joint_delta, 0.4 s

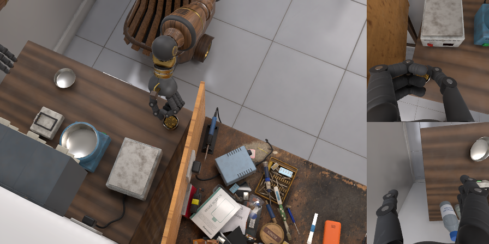R joints 52 0 60 0 -112 -90, 701 -234 921, 0 0 -100, 0 100 0, 126, tips 0 -75 145, 23 74 147, 0 74 147, -23 74 147. L joints 10 13 105 0 -77 96, 631 347 850, 62 19 -77, 12 -98 -14, 0, tips 0 0 145, 23 -11 108, 0 -11 108, -23 -11 108. Torso joints 738. Camera 1041 697 2329, -27 -18 -95, -43 90 -5

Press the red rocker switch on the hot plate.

R498502504501498502500 L525484474489502496500t500501501i500500500m500500500r500500500
